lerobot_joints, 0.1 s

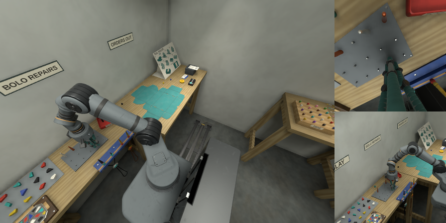R joints 36 -57 47 93 -13 48 -1, 570 56 866, 0 0 -100, 18 -98 0, 13. Torso joints 766. Base. Camera -21 101 1597, 33 -57 -75, -86 -50 0
{"j1.pos": 35.9, "j2.pos": -57.2, "j3.pos": 46.7, "j4.pos": 92.6, "j5.pos": -12.8, "j6.pos": 47.6, "j7.pos": -1.1, "grip.pos": 10, "t1.pos": 766.3, "forward.pos": 0.0, "left.pos": 0.0, "turn_left.pos": 0.0}

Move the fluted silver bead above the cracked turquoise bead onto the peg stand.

{"j1.pos": 35.9, "j2.pos": -57.2, "j3.pos": 46.7, "j4.pos": 92.6, "j5.pos": -12.8, "j6.pos": 47.6, "j7.pos": -1.1, "grip.pos": 22, "t1.pos": 766.2, "forward.pos": 0.0, "left.pos": -0.1, "turn_left.pos": 0.0}
